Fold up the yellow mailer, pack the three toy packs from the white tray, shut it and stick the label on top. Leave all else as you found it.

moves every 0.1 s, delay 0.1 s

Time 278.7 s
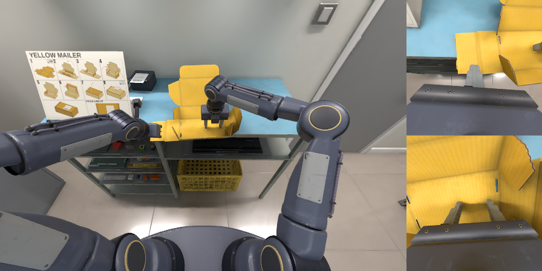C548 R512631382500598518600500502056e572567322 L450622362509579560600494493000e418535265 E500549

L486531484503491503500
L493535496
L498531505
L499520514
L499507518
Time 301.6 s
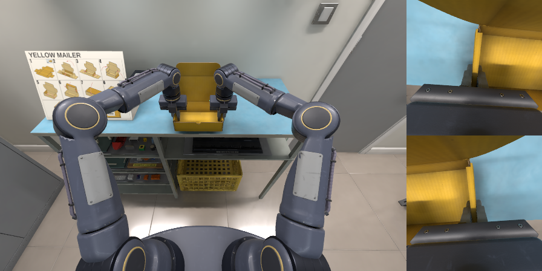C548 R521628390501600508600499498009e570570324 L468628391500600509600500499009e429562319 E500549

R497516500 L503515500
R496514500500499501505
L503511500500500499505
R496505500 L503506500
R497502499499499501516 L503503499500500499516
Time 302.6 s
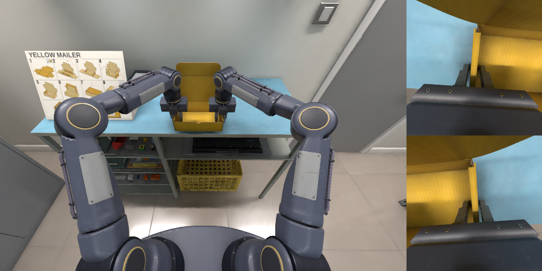C548 R520630390500600508600500499026e570570324 L469630391500600509600500499025e429562319 E500549

R501473497503500499500e500492495 L499473497502500500500
R502462497504500497500 L498462496504500503500
R504460497504501494500 L497460497504500506500
R507468499503501491500 L494468499503500509500
R510482501503501489500 L490482501503499510500
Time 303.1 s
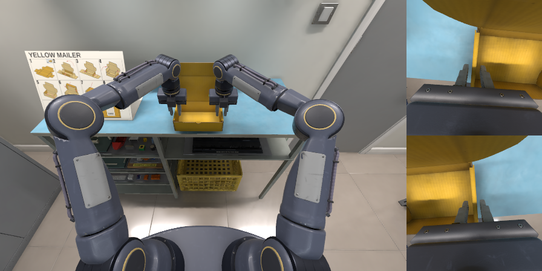C548 R521617389504599513600496498026e568565321 L468617390496599513600504499025e430557315 E500549

R508497501 L491497501502499508500
R504506500501500497500 L496506500
R501511499 L500511499
R500512499 L500511499
R500513499 L500512499
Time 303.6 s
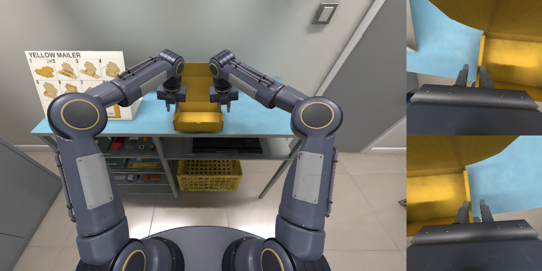C548 R524615390514598516599486498025e565563321 L465614391486598516599514500025e433556314 E500549

R500517499 L499516499
L499516499
R500517499 L499516499
hold
hold
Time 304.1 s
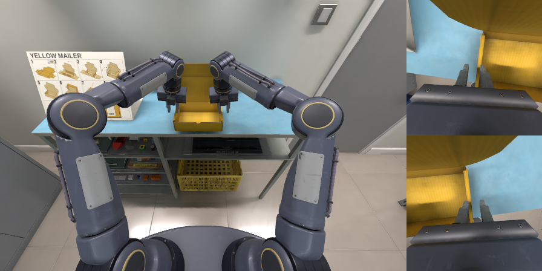C548 R523615391513598517599487497024e566563322 L466615392487598517599513500024e432556316 E500549

hold
hold
hold
R501515499 L498514499
R501512499e502503505 L498511499e496502504
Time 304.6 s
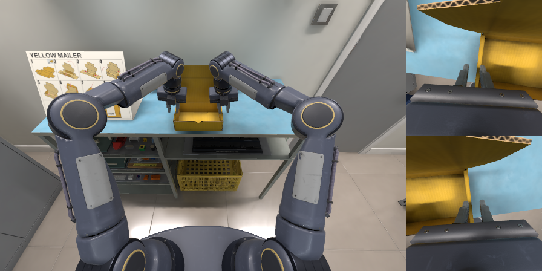C548 R523615391513598517599487497024e566563322 L466615392487598517599513500025e432556315 E500549

R501506499e502497505 L498505499e496496504
R500499499e501490504 L498498499e498488503
R500489499e500482502 L499488499e500481502
R500478498e499477500 L500477499e500477500
R500469497e498475499 L501469498e501475499
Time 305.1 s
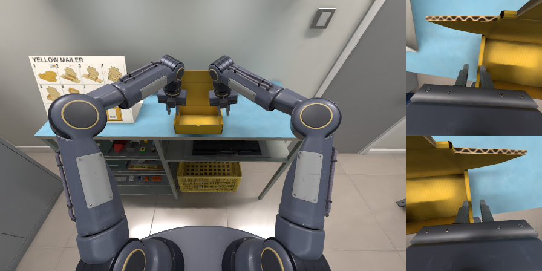C549 R524619390514598515599486498026e566566321 L465619391486598515599514500025e432558315 E500549

R500473498e498478500 L501473498e501478500
R500477499e499479501 L500477499e500479501
R500479499e499480502 L500480499e500479501
R500478499e499480501 L500479499e500479501
R500478499e499480501 L500477499e500479501
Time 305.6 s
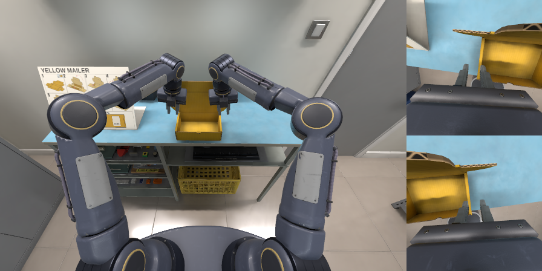C548 R524617390514598515599486498026e566564321 L465617391486598516599514500025e432557315 E500549

R500479499e499479501 L500478499e500479501
R500478499e499479501 L500478499e500479501
R501478499e499480501 L500478499e500480501
R500478499e499480501 L500478499e500480501
R500479499e499480501 L500479498e500480501
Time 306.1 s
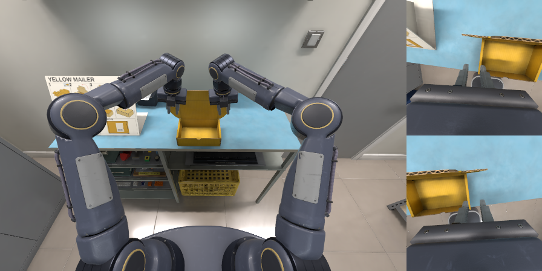C548 R524617390514598515599486498026e566565321 L465617391486598516599514500025e432558315 E500549

R500478499e499480501 L500479499e500479501
R500478499e499480502 L500479499e500480501
R500478499e499480501 L501478499e501480502
R500479499e499480501 L501478499e500480501
R500478498e499480501 L500478499e500479501
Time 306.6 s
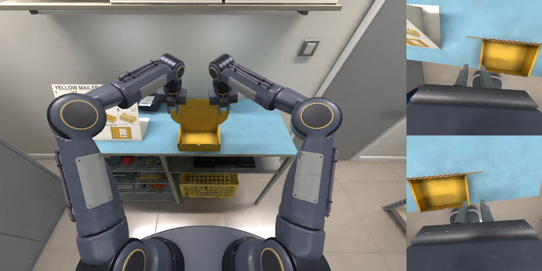C548 R524617390514598515599486498026e566565321 L465617391486598516599514500025e432558315 E500549

R501479498e499480501 L500479499e500480501
R501479499e499481501 L500479499e500480501
R500482499e500481502 L500482499e500480502
R500487499e500485503 L500487498e499484502
R500494499e500493502 L500494499e499492502
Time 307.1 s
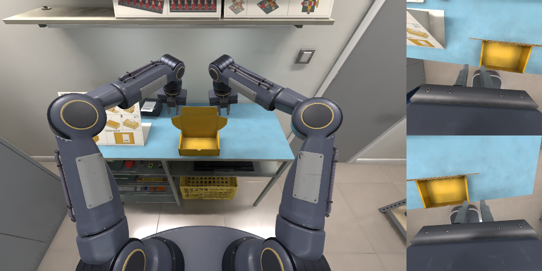C548 R524619390514598515599486498026e566565321 L465618391486598516599514500025e432558315 E500549

hold
hold
hold
L500498498
R500498498500500500514 L500498498500500500532
R504499492 L496500492500498499500
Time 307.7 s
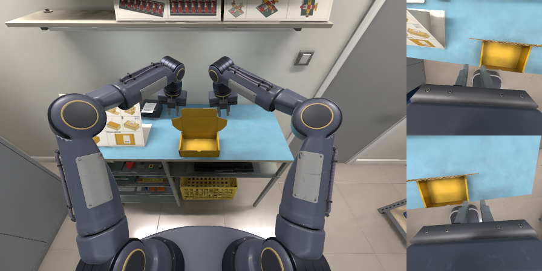C548 R524620390514598515599486498026e567565321 L465619391486598516599514500025e431557315 E500549

R511500482499500501500 L490502481499494498500
R519501469499500503500 L483504468498489497500
R524502460499500504500 L478505459498486496500
R527502455499500504500 L475506454497484495500
R528502453498500503500e535484463 L473506452497483495500
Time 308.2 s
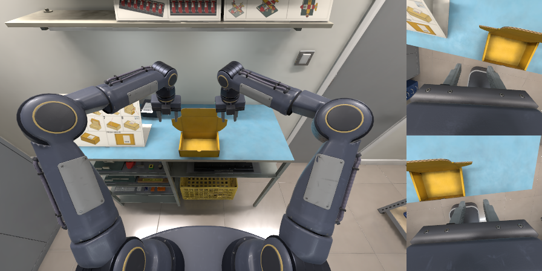C548 R532620377510598514599490498040e581557309 L458621378489599512598509516057e422550303 E500549

R529502453497499503500 L473506452497483495500
R529503454497499504500 L473506452497483495500
R528503454498500504500 L474507453497483495500
R528503454498500504500 L474507453497484495500
R526502456498500503500 L475506455497485495500
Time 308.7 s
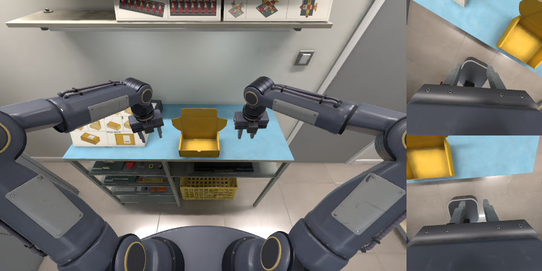C548 R545622356504599511600496499040e592550290 L445625356495600505591503541057e416542286 E500549

R524502461498500503500e499483451 L477505459497486496500
R516501473e497489467 L484503472498490497500
R508501488e498496486
L499500498
hold
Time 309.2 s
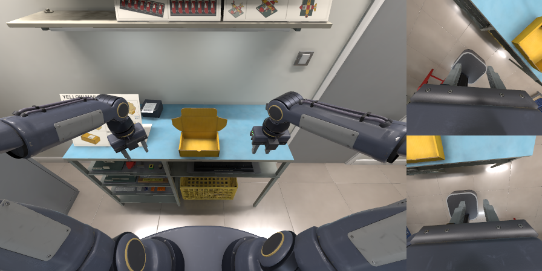C548 R554623341500600509600500499040e592542271 L436627340500600501581499559057e415538271 E500549

hold
R500499498
R500499498 L500499498
R501498498 L500499498
R501498498
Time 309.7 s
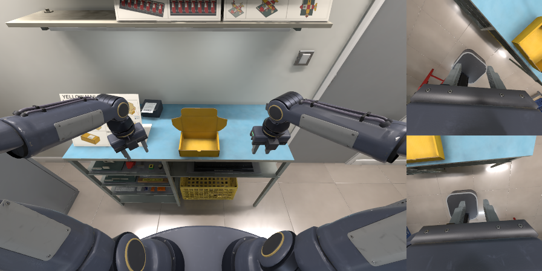C548 R554623340500600509600500499040e592542270 L436627340500600501581499559057e415538270 E500549

hold
hold
hold
B500502497
B499508491
B498516482
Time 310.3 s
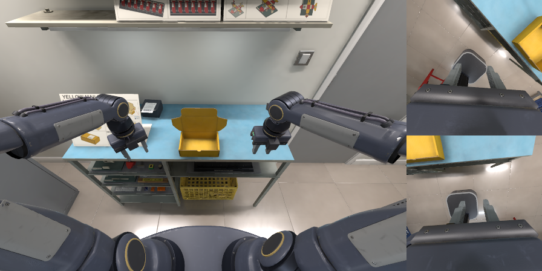C548 R554623340500600509600500499040e591542269 L436627340500600501581499559057e414537271 E500549

B496524472
R498499498500500500500 B495532462
B495540453
B495547445
B494552439
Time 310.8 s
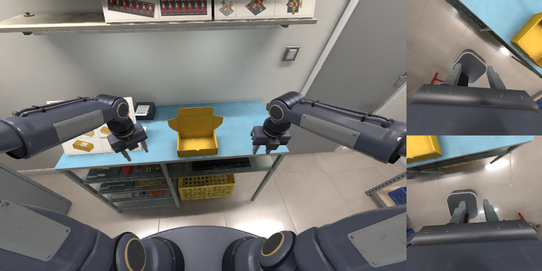C548 R554623340500600509600500499040e591542270 L436627340500600501581500559057e414537270 E500549

B494558432
B494562427
B494566422
B493570418
B493571416
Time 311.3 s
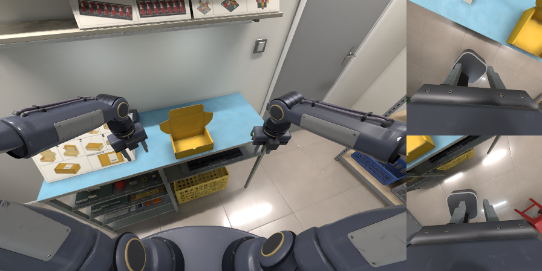C548 R555623340500600509600500499040e589542267 L436627340500600501581499559057e412538273 E500549

B493573414
B494573413
B494571417
B494569419
B493567421
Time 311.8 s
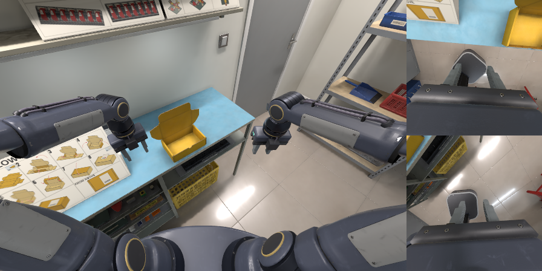C548 R555623340500600509600500499040e592542270 L436627340500600501581499559057e415538271 E500549

B493564425
B494559431
B495553438
B495547444
B495541451
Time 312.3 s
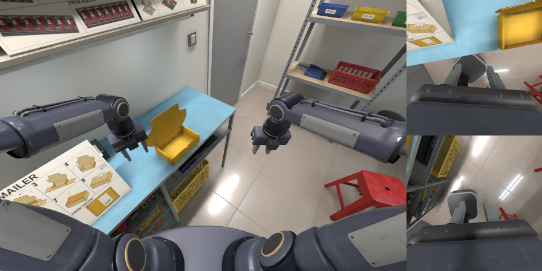C548 R555623340500600509600500499040e592542270 L436627340500600501581499559057e416538271 E500549

B495534460
B496525470
B497517480
B499509490
hold
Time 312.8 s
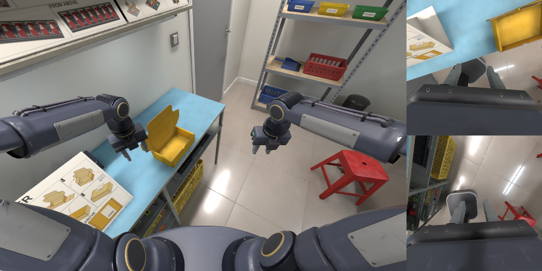C548 R555623340500600509600500499040e593542270 L436627340500600501581499559057e416538271 E500549

hold
hold
hold
hold
hold
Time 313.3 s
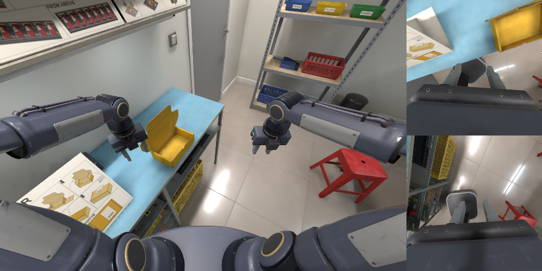C548 R555623340500600509600500499040e592542270 L436627340500600501581499559057e415537270 E500549

L498500500
L490503505500498500500
L479507510500496500500
L466512517500493500500
L458515522500492500500
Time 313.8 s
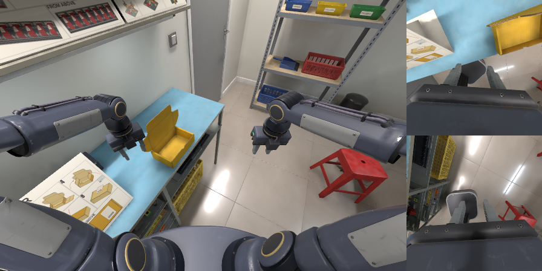C548 R555623340500600509600500499040e592542270 L432628342500600500579499561057e414538272 E500549

L453517525500491500500
L453517525501491500500
L453517524501491500500
L453517524500491501500
L454517524500491501500
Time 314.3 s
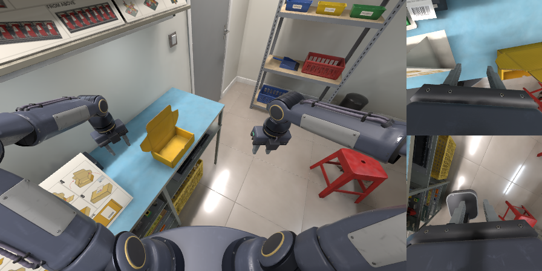C548 R555623340500600509600500499040e592542269 L409637355501600501569499572057e408545283 E500549

L454516524501491500500
L453516523501491500500e482527523
L453516521500491501500e482530522
L452517513500490501500e484528518
L450516504501490500500
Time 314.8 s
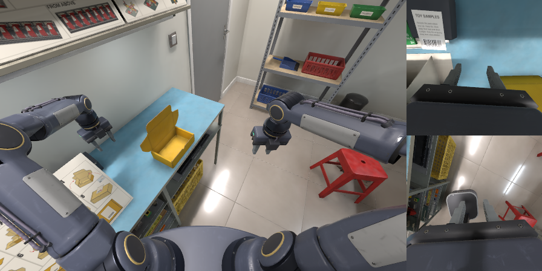C548 R555623340500600509600500499040e592542269 L385646367501600500557500582057e400558295 E500549

L453513489501493500500
L454512475
L462509463
L468507455
L473505452
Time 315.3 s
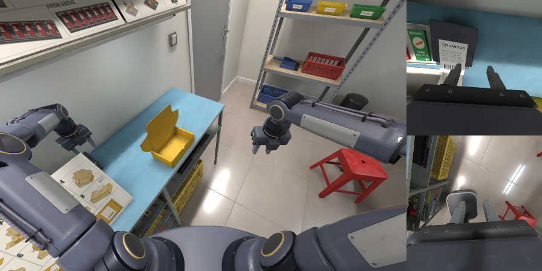C548 R555623340500600509600500499040e592542269 L361653360501600500548499588057e392565294 E500549

L474504452
L474504451
L474505451
L475511453e491499477
L479517458
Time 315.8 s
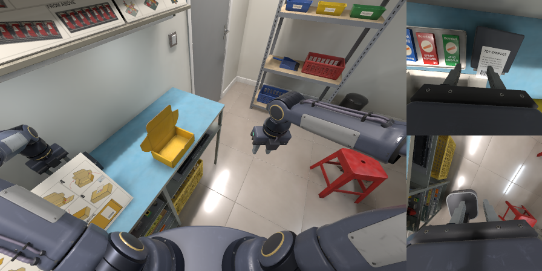C548 R555623340500600509600500499040e592542270 L346657333500600501548499588057e388560278 E500549

L484522468
L490522480
L496515491
hold
hold
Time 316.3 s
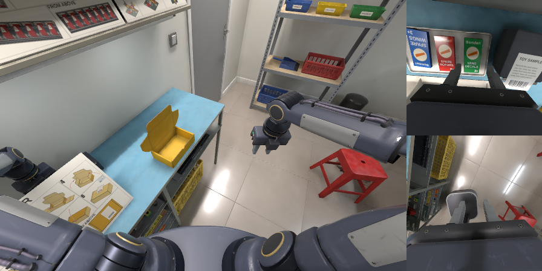C548 R555623340500600509600500499040e592542270 L339666322501600501548499588057e385563275 E500549

L501498499
hold
hold
hold
L501499500
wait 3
L500511499
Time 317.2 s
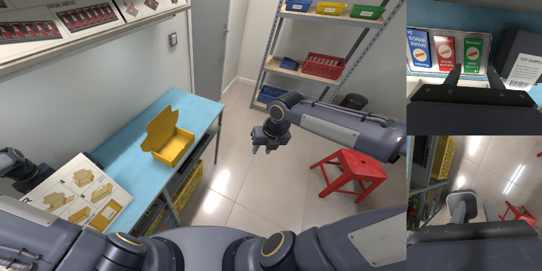C548 R555623340500600509600500499040e592542270 L339666322500600501548499588057e384563275 E500549

L498522498
L497527498500499501500
L497523498500499501500
L500519499
L500516499
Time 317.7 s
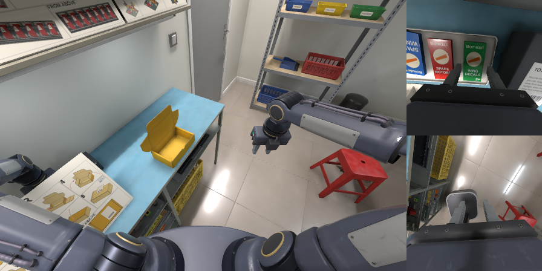C548 R555623340500600509600500499040e592542270 L338677322500600500547500588057e381568278 E500549

L501514500
L501513499
L501507499
hold
L501499499
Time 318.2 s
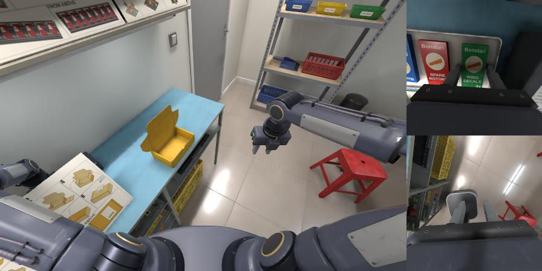C548 R555623340500600509600500499040e592542270 L338683322500600501547500588057e379573279 E500549

L501499499500500500496
hold
hold
L501499499500500500496
hold
L501499499500500500496
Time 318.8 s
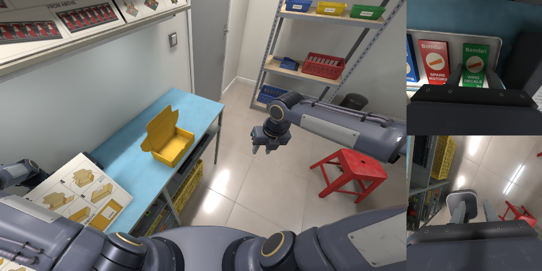C548 R555623340500600509600500499040e592542270 L338683322500600500547500588051e379573279 E500549

hold
hold
hold
L500499499500500500506
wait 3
L501481499
L501461500
L503446503e515473489
L506446507
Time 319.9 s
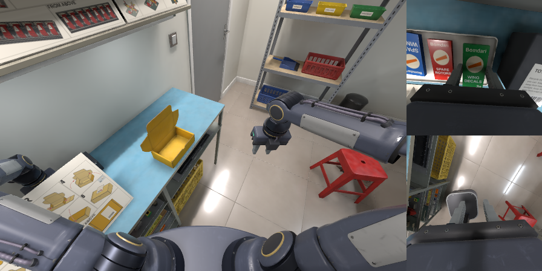C548 R555623340500600509600500499040e592542270 L338674322500600500547500588051e382569278 E500549

L513456520
L521468536
L526484545
L528493549
L529499549
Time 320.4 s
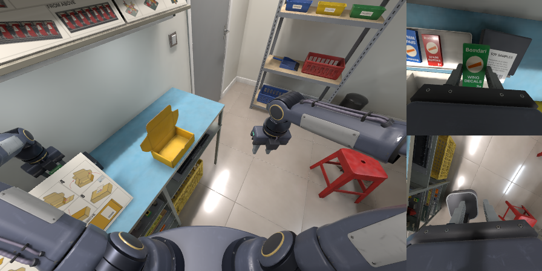C548 R555623340500600509600500499040e592542270 L347657338500600500547500588051e388561281 E500549

L528498549
L528498549
L530498549e506515530
L534499543
L540499535501501500500
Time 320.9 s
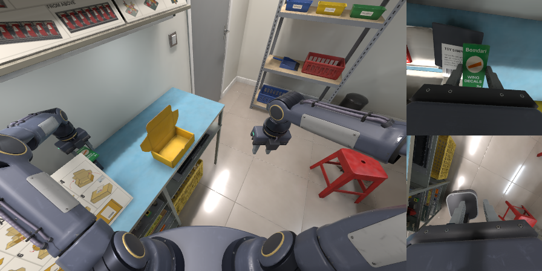C548 R555623340500600509600500499040e592542269 L362657363500600500547500588051e392567296 E500549

L545498518501508500500
L548498502500515501500
L549498485500519501500
L548499475500518500500
L550499469500518500500
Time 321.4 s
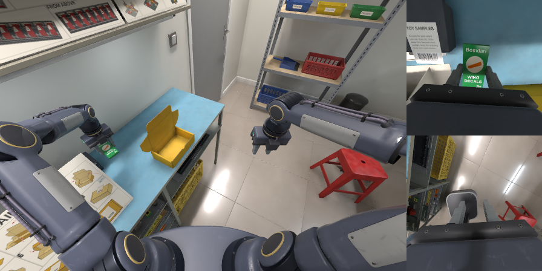C548 R555623340500600509600500499040e592542269 L385657366499600500564500576051e398563299 E500549

L550500469500518501500
L549500469499518501500e510482483
L549500469499518500500
L549500469499518500500
L550499470500518500500
